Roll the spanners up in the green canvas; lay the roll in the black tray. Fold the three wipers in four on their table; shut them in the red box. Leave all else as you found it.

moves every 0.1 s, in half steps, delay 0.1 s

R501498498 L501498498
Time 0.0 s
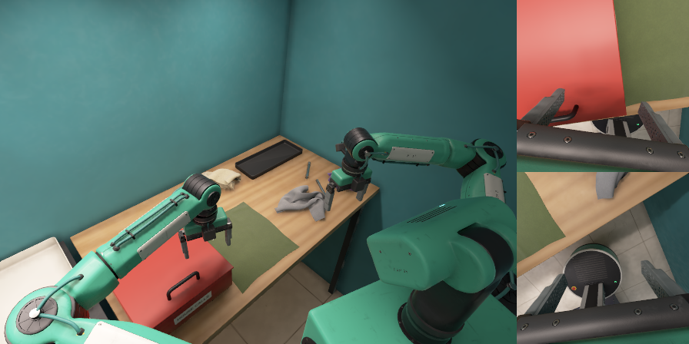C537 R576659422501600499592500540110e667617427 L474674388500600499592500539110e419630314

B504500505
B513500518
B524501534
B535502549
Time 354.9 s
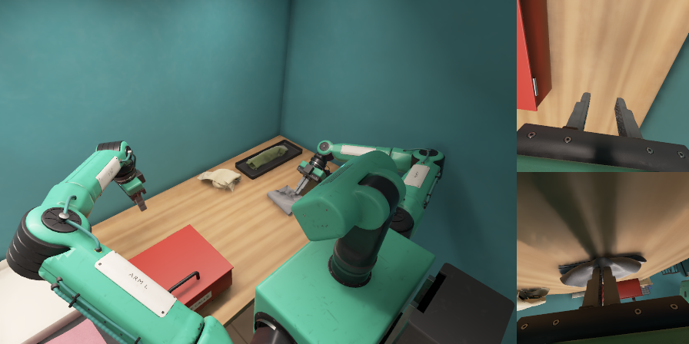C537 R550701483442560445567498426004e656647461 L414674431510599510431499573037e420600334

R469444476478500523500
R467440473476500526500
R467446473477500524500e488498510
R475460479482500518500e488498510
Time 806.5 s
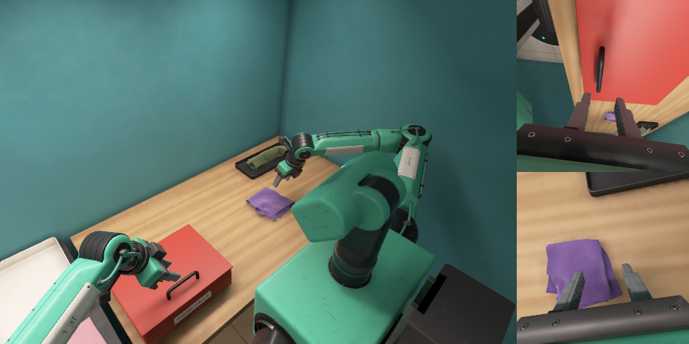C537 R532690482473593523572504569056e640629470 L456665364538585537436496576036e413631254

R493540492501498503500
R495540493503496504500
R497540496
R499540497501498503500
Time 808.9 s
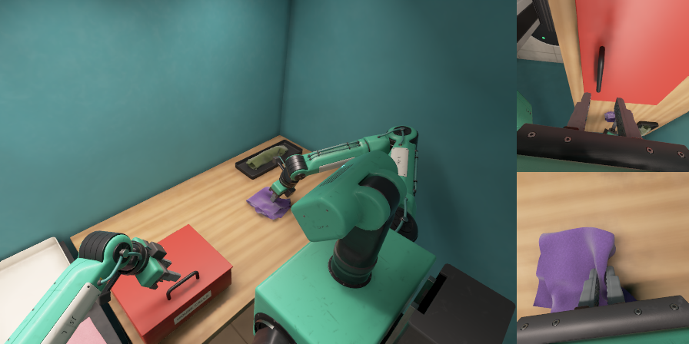C537 R527707477470593523570505571011e633632474 L456665364538585537436496576036e413631254

R501498498500500500497
hold
R499500497
R499500497500500500497
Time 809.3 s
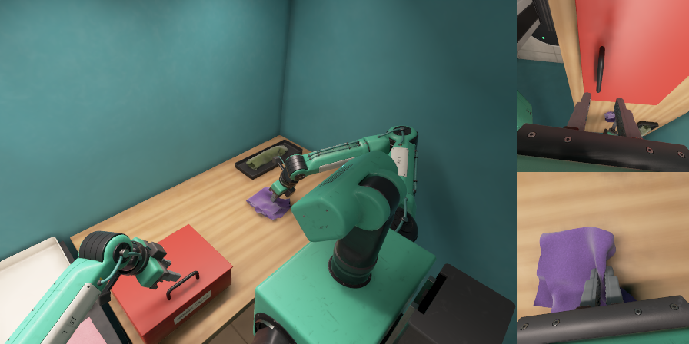C537 R527707477470593523570505571008e633632474 L456665364538585537436496576036e413631254

hold
hold
hold
R501490498500500500497
R499480497500500500504
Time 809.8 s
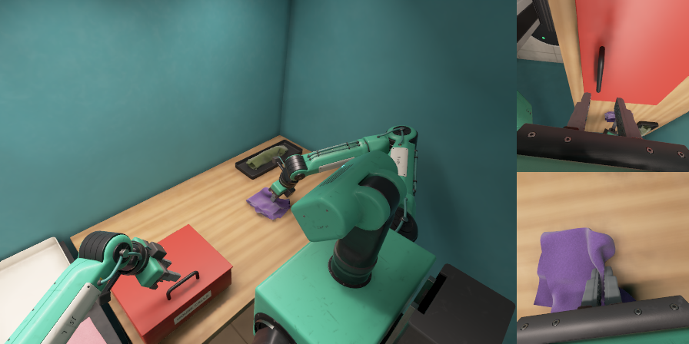C537 R527706477470593523570505571005e633632474 L456665364538585537436496576036e413631254

R497468496
R496458494
R493454492
R491456491
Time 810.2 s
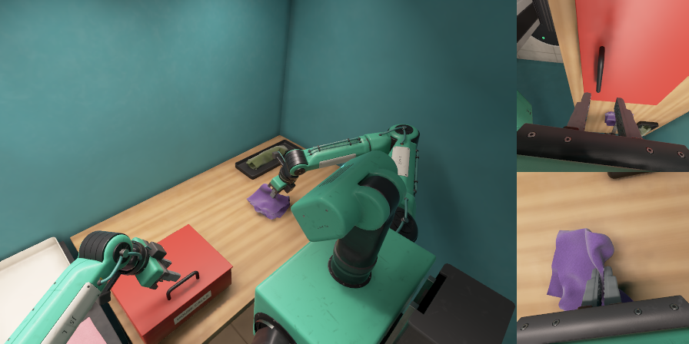C537 R526698476470593523570505571006e633630474 L456665364538585537436496576036e413631254

R490456488e493478501
R491458487e488480501
R490462488e486482502
R490466488e487484503
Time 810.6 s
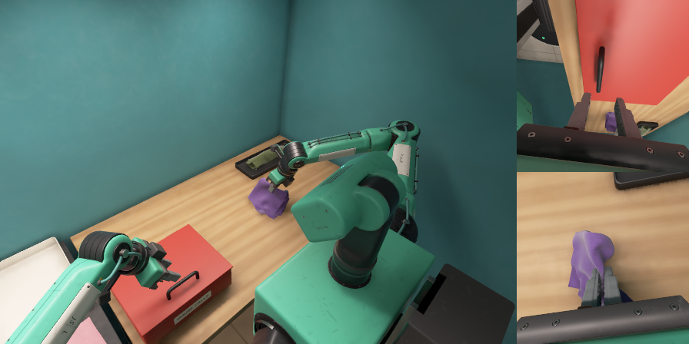C537 R524691474470593523570505571006e632627474 L456665364538585537436496576036e413631254

R492476489e490484502
R495482493e490492502
R497490496e495496502
hold
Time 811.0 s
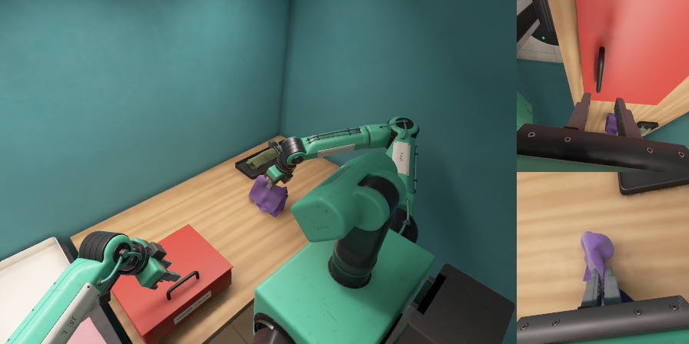C537 R522686473470593523570505571006e629624474 L456665364538585537436496576036e413631254

hold
hold
hold
L504506497501498498500
L504516495
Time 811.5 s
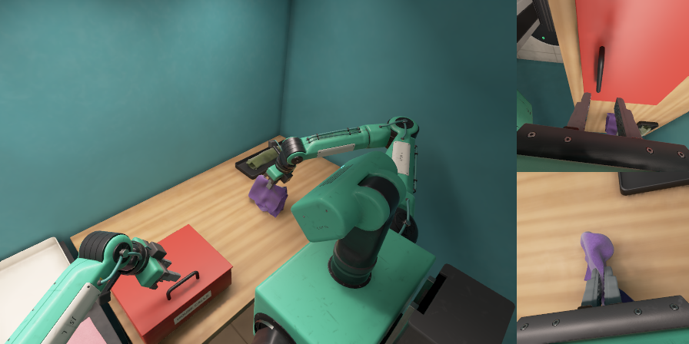C537 R522686473470593523570505571006e629624474 L457665364538585537435496576036e413631254

L505528494500496496500
L507534495501494494500
L507538495501494494500
L506534496501494494500
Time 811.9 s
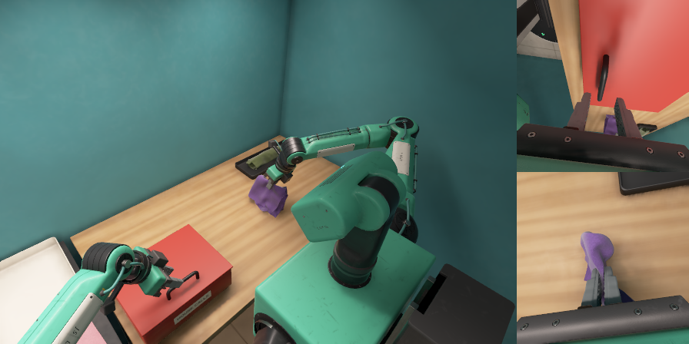C537 R522686473470593523570505571006e629624474 L458673363540583539432498574036e414635251

L508534502
L510532507
L513528511
L514522512
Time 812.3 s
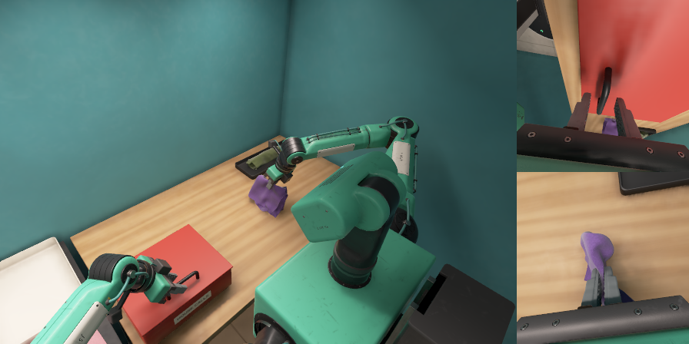C537 R522686473470593523570505571006e629624474 L459680365541582539431500573036e413636253

L513516509
L510510507
L507504504
hold
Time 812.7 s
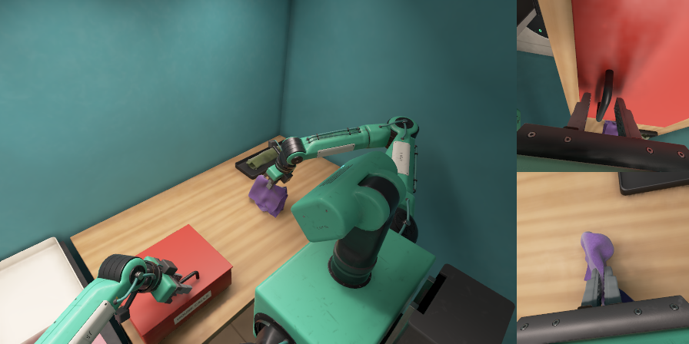C537 R522686473470593523570505571006e629624474 L462682366541582539431500573036e411636255

hold
L501500498500500500497
hold
L501498498500500500497
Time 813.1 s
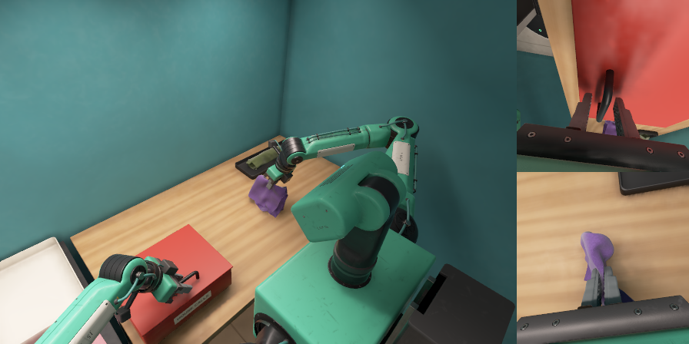C537 R522686473470593523570505571006e629624474 L462683366541582539431500573033e411636255

hold
L503498499500500500497
hold
L501498498500500500497
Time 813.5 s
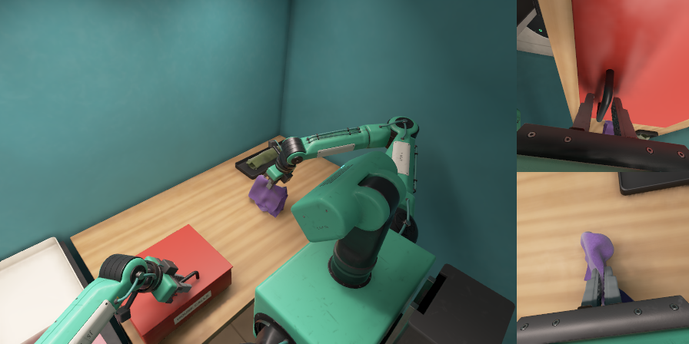C537 R522686473470593523570505571006e629624474 L462682366542582539431500573027e411636256

hold
L501498498502500501497
hold
L503500499500500500497
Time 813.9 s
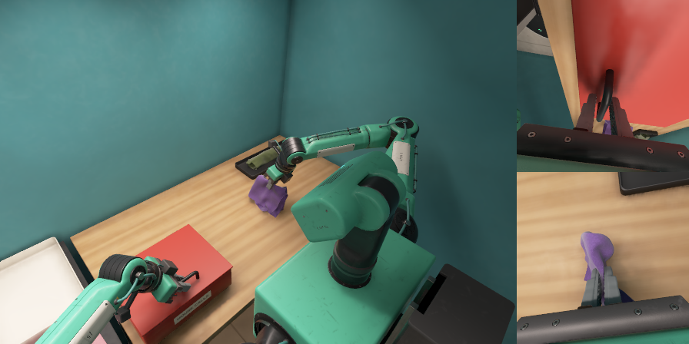C537 R522686473470593523570505571006e629624474 L462682366541582540431499573021e412636255

hold
L501498498500500500497
L501498498
L501498498500500500497
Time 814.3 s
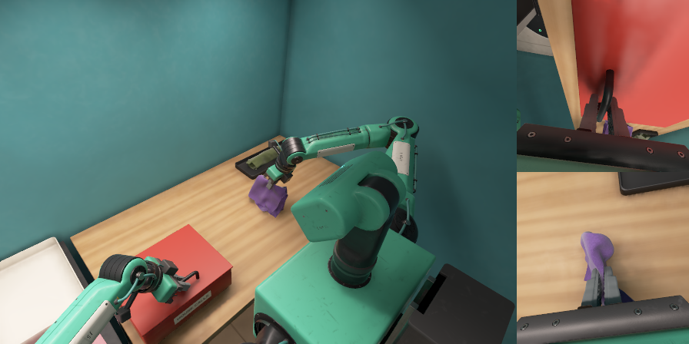C537 R522686473470593523570505571006e629624474 L462682366541582540431500573015e412636255

hold
L501500498500500500497
hold
hold
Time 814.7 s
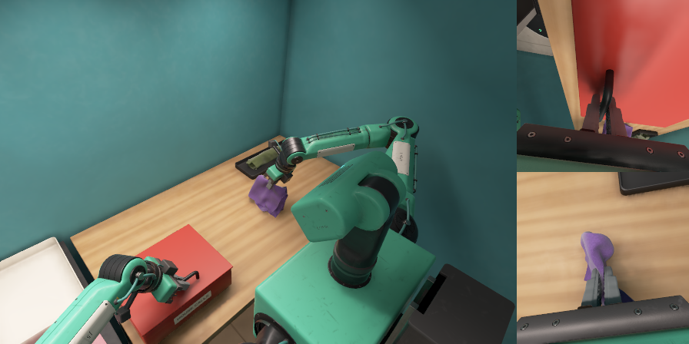C537 R522686473470593523570505571006e629624474 L462682366541582540431500572010e412636255

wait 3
R500490496499500502500 L503496499
R497478492 L500492500498500499500
R492468489499502502500 L500486500495500496500
R491462487499502502500 L500482500495500493500
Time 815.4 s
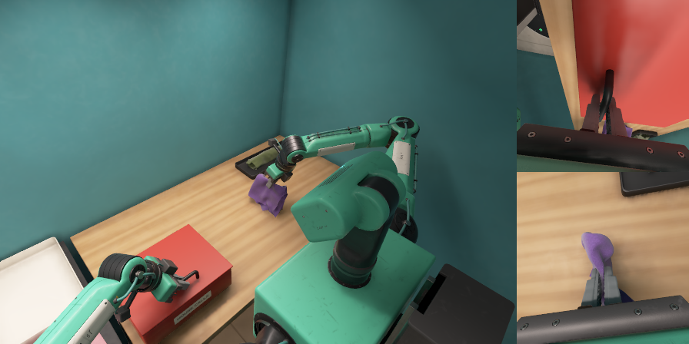C537 R521682472470593523571506571006e629623474 L461681366543582538431502572010e411636256

R488460483498502504500 L499476502493500492500e496484518
R488460483 L498470504491500491500
R488464483497500501500 L496466505489500490500
R486464480496500503500 L495464506488502488500
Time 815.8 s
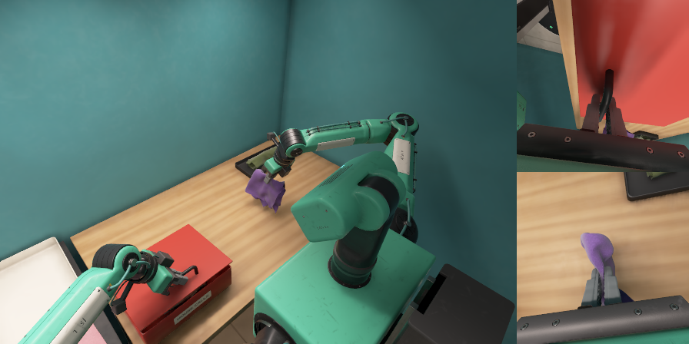C537 R518674468468592521571508570006e627620474 L461676367548582532431512572010e410633259

R484466479498502504500 L493460510488502488500
R485466477498502504500e480476499 L490458511486500487500
R483468476 L488456514486500487500
R482470473496500503500 L485456517487500485500
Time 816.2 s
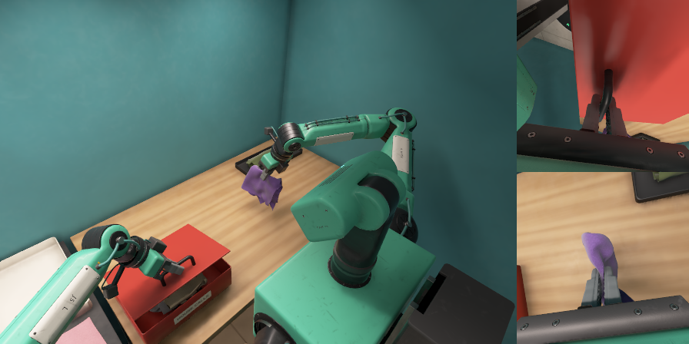C537 R514667464467592521572510569006e623615474 L458667370556579523433526570010e408630265

R482472473496500503500 L483456521487500485500
R480470472 L480454523486500487500
R478472472498500504500 L477456524488500488500
R479474470 L475458528490500488500e493480546
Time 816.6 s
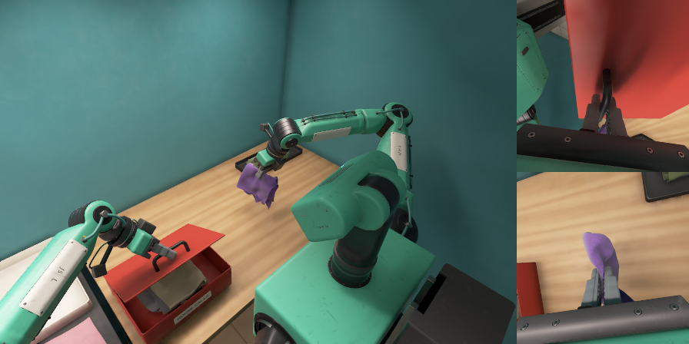C537 R510662458465592519572513569006e618611474 L454658374564575515437541566010e406627274

R480476472496502503500 L473460531492500489500e495478547
R481480475 L471462532491500491500
R487488480e483482498 L470466534493500492500
R492490485499500502500 L468470538495500493500
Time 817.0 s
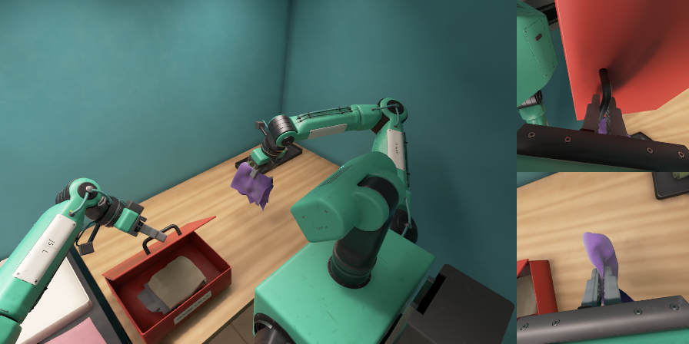C537 R505658453465592518572515568006e613607473 L447650381570571509440550563010e406622283

L466474537495500493500
L465478539494500495500
L465482539495500496500
L468486538497500496500
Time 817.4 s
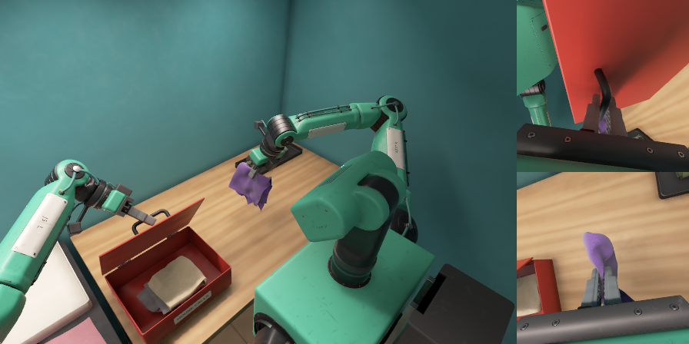C537 R505657452464592518572515568006e612606473 L439645390573568506443556560010e405621294

L469490536499500497500
L469492536499498497500e502494546
L469496536499498497500e503492548
L473498533
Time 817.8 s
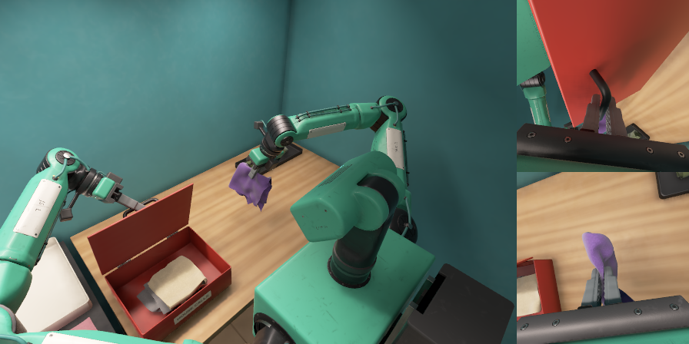C537 R505657452464592518572515568006e612606473 L432643397575566505444558559010e405619303

L474502530500500500500
L478504527498500499500
L481504524
L482504522
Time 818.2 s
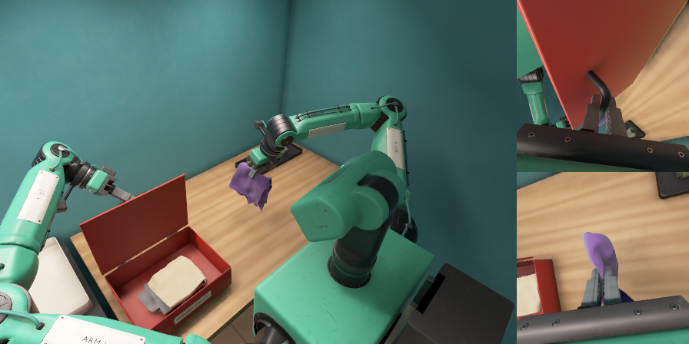C537 R505657452464592518572515568006e612606473 L426643403575566504445560558010e406620311

L487506518
L491504513
L496504509
L498504508
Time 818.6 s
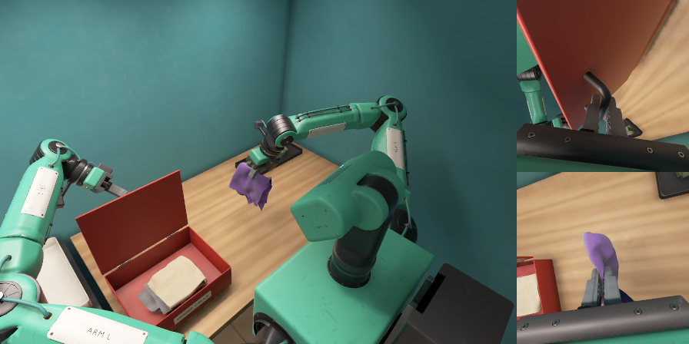C537 R505657452464592518572515568006e612606473 L423644406575566504445560559010e407620314

hold
L504502502
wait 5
R504498500
hold
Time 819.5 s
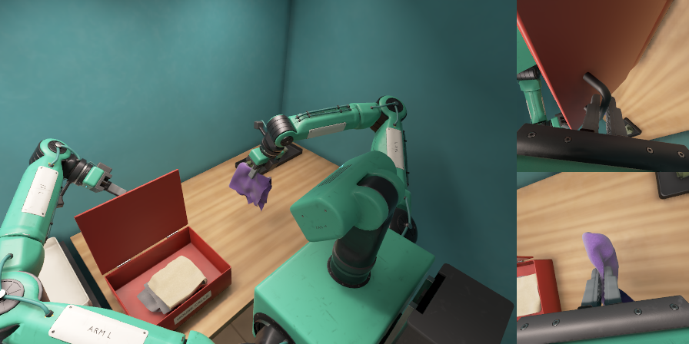C537 R505657452464592518572515568006e612606473 L423644407575566504445559559010e407620315

hold
hold
hold
hold
R495494487
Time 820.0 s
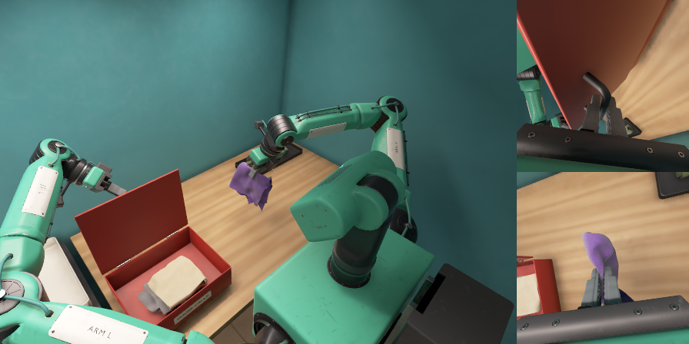C537 R505657452464592518572515568006e613606473 L423644407575566504445559559010e407620315

R489488472499500502500
R481480457498500504500
R476476448
R472478444496500503500e453470492
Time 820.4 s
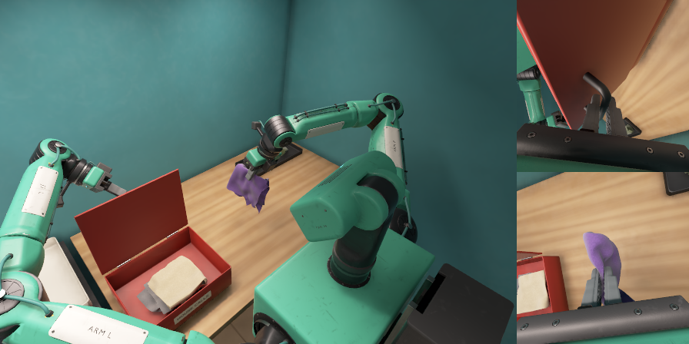C537 R501654445463591517572517568006e606602473 L423644407575566504445559559010e407620315

R470480443e452468490
R470482443496500503500e450472489
R468484442497500505500e448474488
R467490444e446474487
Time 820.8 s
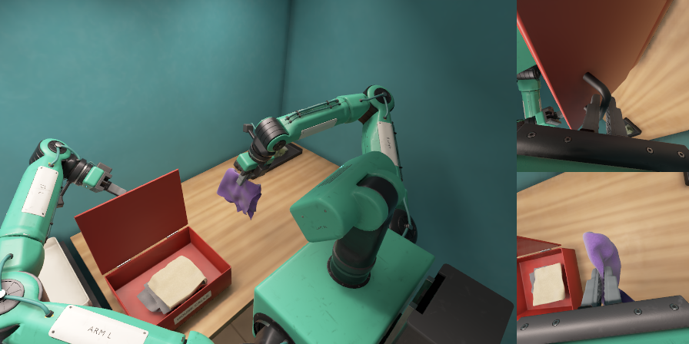C537 R494650433461591515572520567006e596595470 L423644407575566504445559559010e407620315

R467492444496498503500
R467494444
R466496443496500503500
R465496445498500504500
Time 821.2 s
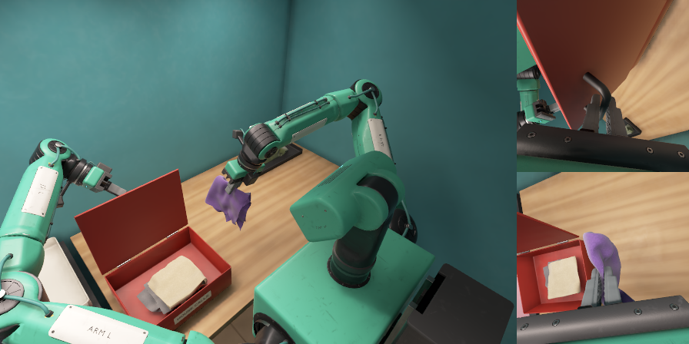C537 R486649421460591513571522567006e583590466 L423644407575566504445559559010e407620315

R465494445498500504500e441478475
R464496447e442480474
R461496448498500504500e442484474
R459500451e443490474
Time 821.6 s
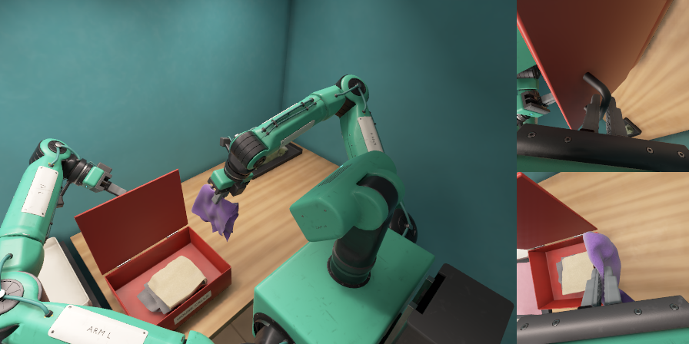C537 R478649410459590513571523567006e574587462 L423644407575566504445559559010e407620315

R459500453e442492474
R457502452496500503500e440496473
R457502452e443498472
R459506453e443500470
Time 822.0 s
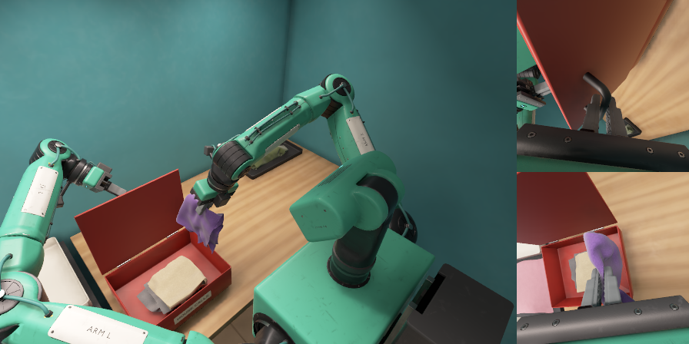C537 R467649399458590512571525566006e558584454 L423644407575566504445559559010e407620315

R459508453499498502500e444502468
R456510454498498504500e444504468
R456510454498500504500
R459510457
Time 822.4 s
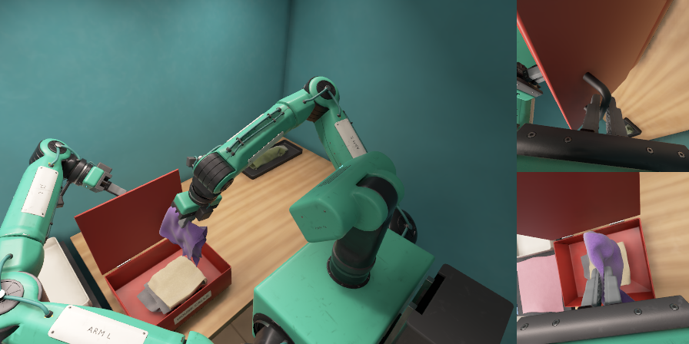C537 R458651390457590511570526566006e549584448 L423644407575566504445559559010e407620315

R459512456499500502500
R460516458
R460520458e451512465
R460526458499500502500e451514463
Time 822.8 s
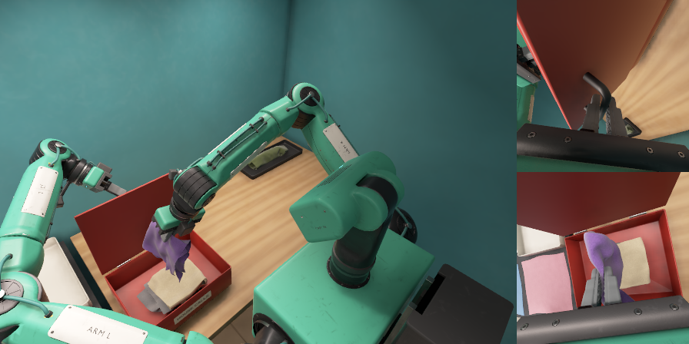C537 R447655380456589511570526566006e534586439 L423644407575566504445559559010e407620315

R464528460e452518465
R468530466e458520468
R472526471
R480520477
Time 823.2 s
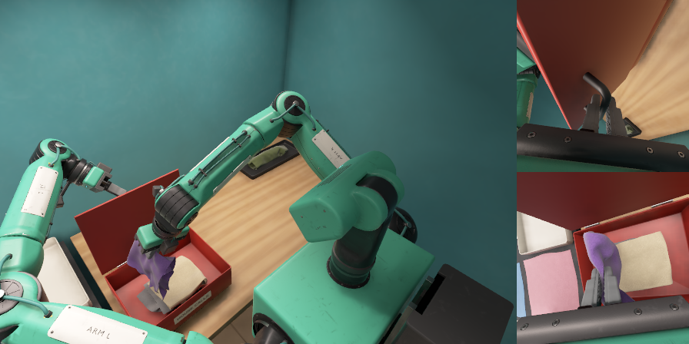C537 R439662372456589510570527566006e525589431 L423644407575566504445559559010e407620315

R487512485
R495506493
R501500498
hold
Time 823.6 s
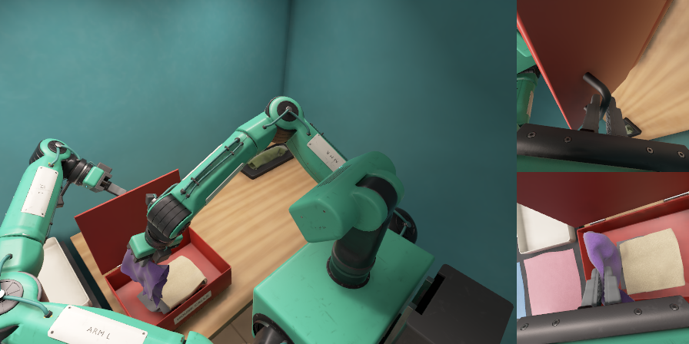C537 R437664370456589510570527566006e523590429 L423644407575566504445559559010e407620315

hold
hold
hold
hold
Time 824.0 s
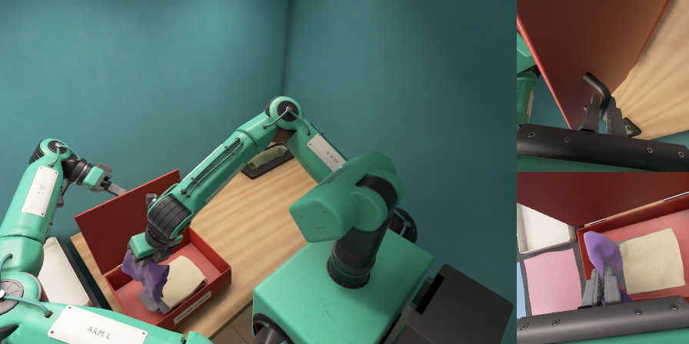C537 R437664370456589510570527566006e523590429 L423644407575566504445559559010e407620315

R504496502
hold
hold
hold
hold
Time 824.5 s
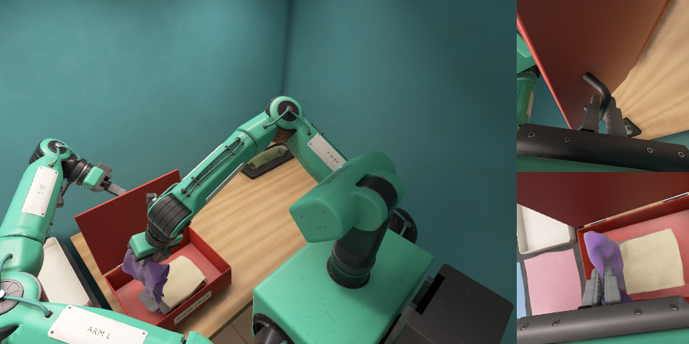C537 R437664371456589510570527566006e523590429 L423644407575566504445559559010e407620315

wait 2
R503506499
R504516500
R505526503
R508532506
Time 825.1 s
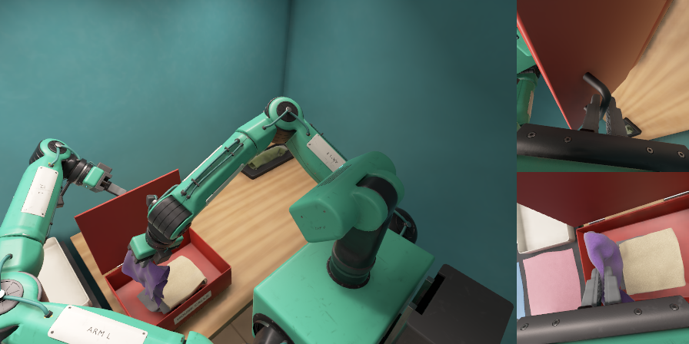C537 R437666370456589510570527566006e522592430 L423644407575566504445559559010e407620315

R510532507
R513532509e498510508
R516528512e502506510
R519528516
